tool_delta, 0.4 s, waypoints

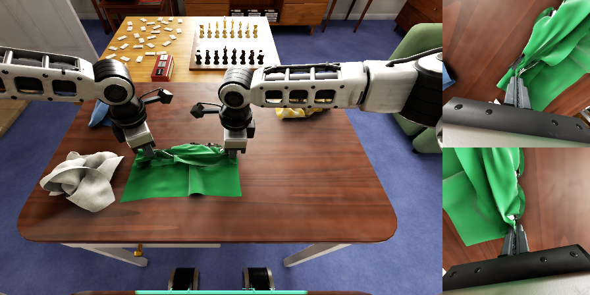R 30 445 304, 0 100 0, 0 0 100, 3. L -186 427 294, 1 100 0, 46 0 -89, 2. Base. Head 0 54. Camera 1260, 0 81 58, 100 0 0

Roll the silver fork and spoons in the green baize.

R500500500500500500497 L493496492500500500498 B500500500 E501501
